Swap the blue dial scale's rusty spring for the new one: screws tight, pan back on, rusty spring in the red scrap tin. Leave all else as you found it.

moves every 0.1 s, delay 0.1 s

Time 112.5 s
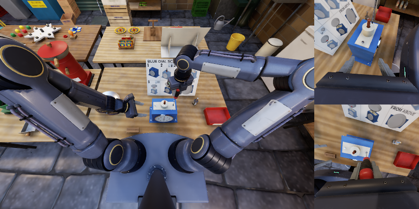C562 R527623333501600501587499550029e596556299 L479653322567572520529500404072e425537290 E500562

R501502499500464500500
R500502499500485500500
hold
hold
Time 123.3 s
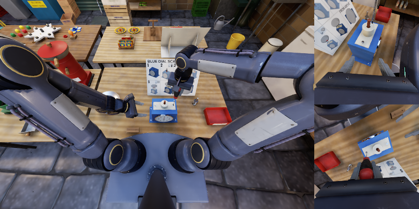C562 R527623333500600501401500514029e578536281 L479654322567572520529500404072e425537290 E500562

R500503499499442500500
R500503498499442500500
R501503498500443500500
R501503498500443500500
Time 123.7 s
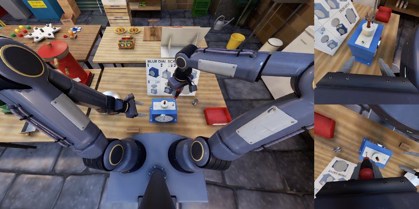C562 R526623333500600500422500438029e580537282 L479654322567572520529500404072e425537290 E500562

R501503498499443500500e509508509
R501503499499443500500
R501503499499444500500
R501503498500443500500
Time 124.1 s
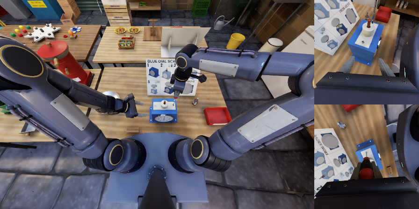C562 R527623333500600499490499400029e583540285 L479653322567572520529500404072e425537290 E500562

R501503498500443500500e511510511
R501503498500442500500
R501503499500444500500
R501503499500442500500
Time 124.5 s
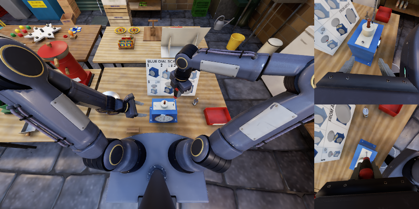C562 R527623333500600500565500424029e588544289 L479653322567572520529500404072e425537290 E500562

R501503498500443500500e513515514
R501503499500443500500
R501503499500443500500
R501503499500443500500
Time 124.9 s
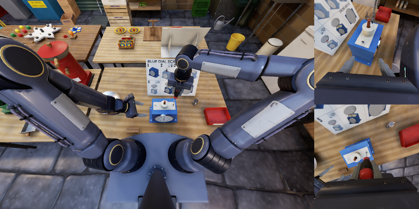C562 R527623333500600500600500493029e593550294 L479654322567572520529500404072e425537290 E500562

R500503499500443500500e513522517
R500503499500447500500
R501502499500466500500
R501502499500485500500
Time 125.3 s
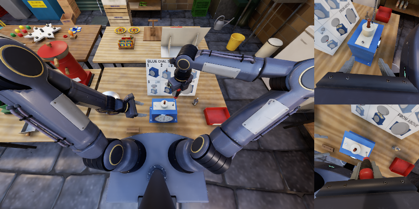C562 R526623332500600501582499557029e597556299 L479653322567572520529500404072e425537290 E500562

hold
R500503499500499500500
R501502499
R501501499500498500500
R501499499500496500500
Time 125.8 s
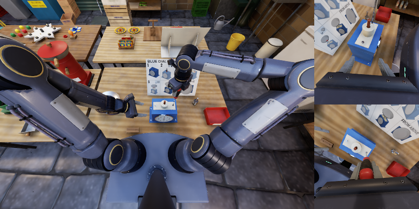C562 R527623333500600501580499560029e597557299 L479653322567572520529500404072e425537290 E500562

R500498499500493500500
R500496499500491500500
R500494499500492500500
R500491499500495500500
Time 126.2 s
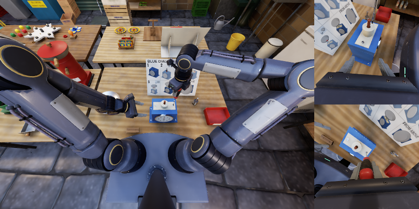C562 R527622332500600501574500568029e597557299 L479653322567572520529500404072e425537289 E500562

R500486499500501500500
R502481499500507500500 L501499499500499500500
R510476503502513499500 L505497500500497501500
R522474509505517498500 L510495501499494501500
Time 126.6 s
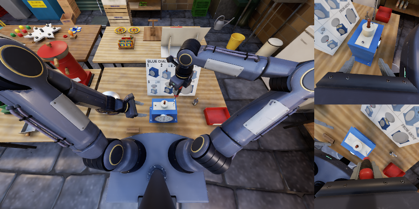C562 R527616333500600501576499564029e597554295 L479653322566572521530500405072e426537289 E500562

R536481515507518497500e508489471 L517492502499490501500
R545491519509518496500 L523490502499486502500
R549495521510517496500 L526489502499484503500e524490488
R550495521510517497500 L528489501498483503500e534487486
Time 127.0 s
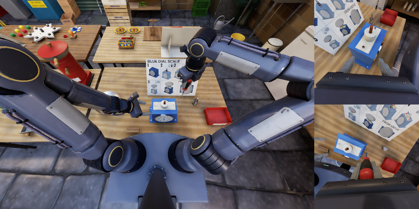C562 R540610338505600509589492546029e599551286 L485650324562573528542500409072e428535286 E500562

R546496519510516498500 L526489502498483502500
R543497519510515498500 L524489502498483502500
R543496519511515498500 L524489502499484502500
R545495519511516498500 L524489502499485502500
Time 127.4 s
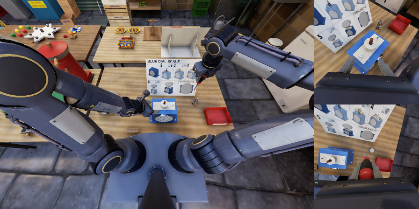C562 R562608348512597522597483519029e602547271 L498646325549577541564499424072e446529276 E500562

R548495520512516499500e503499483 L520491501499487502500
R549495521512516500500 L514493500499491501500
R550495522513516500500 L508495500500495500500
R548494522513516500500 L503497500
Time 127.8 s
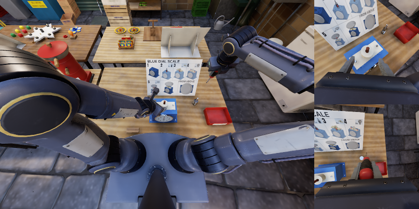C562 R582607357519592534598482493029e603547266 L505643325540579546576500435072e458528267 E500562

R549494522514516501500 L500499499501499500500
R548494521514516502500e508506495
R547495520514515503500
R542495518513515504500
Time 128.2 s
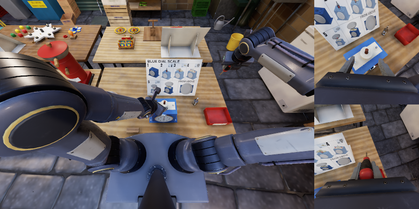C562 R603605366527585545594487468029e605549263 L505642325540579548577500436072e460528265 E500562

R535495515512513503500 L499499499
R524496511508509502500
R513497506505504501500 L499499499
R504498502
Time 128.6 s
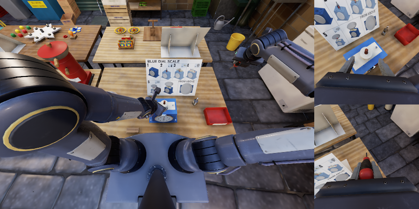C562 R616604372531579552588497452029e607551264 L505642325540579548577500436072e460528265 E500562

hold
hold
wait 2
R498498499 L498500499
R497498499 L497500499
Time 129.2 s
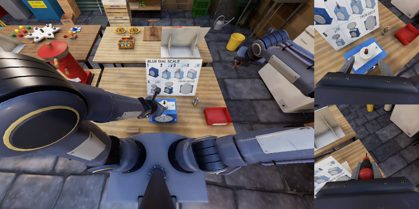C562 R617604372531579553588498452029e607551263 L506642325540579548577500436072e460528265 E500562

hold
hold
hold
L502504502e511503503
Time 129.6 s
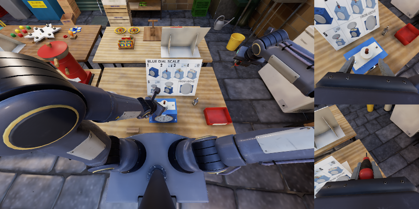C562 R617604372531579553588498452029e607551264 L505642325540579548577500436072e460528266 E500562

L505510506e522505508
L508518510e535510515
L510521512e542514517
L509522512e543516515
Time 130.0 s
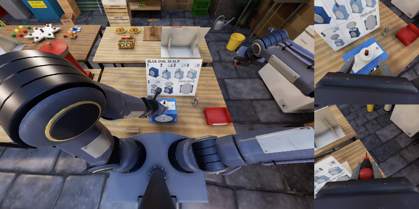C562 R617603372531579553588498452029e607551264 L507646328540579548577500436072e468530269 E500562

L509520511e539517512
L507516509e530515509
L505511507e522512507
L502505503e511506503
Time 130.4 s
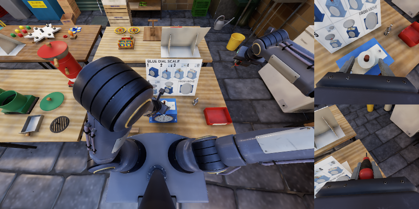C562 R616603372531579553588498452029e607551263 L512655333539579548577500436072e485538274 E500562

Le504502501
hold
L499499499500500500460
L499500499500500500460
L499500499500500500460
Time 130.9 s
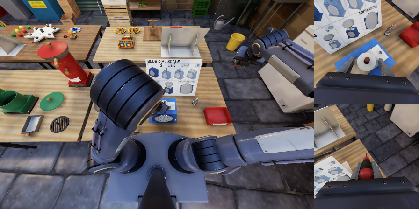C562 R616603372531579553588498452029e607551263 L512656334539579548577500436072e486538275 E500562

hold
L499499499500500500460
L499499499500500500490
L499499499500500500490
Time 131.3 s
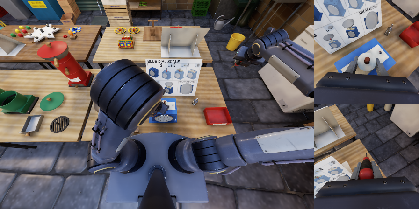C562 R616603372531579553588498452029e607551263 L512657334539579547577500436049e486539275 E500562

L499499499500500500490
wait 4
L499496499
L499493499e497497494
L499491499e497496492
L499492499e497497493
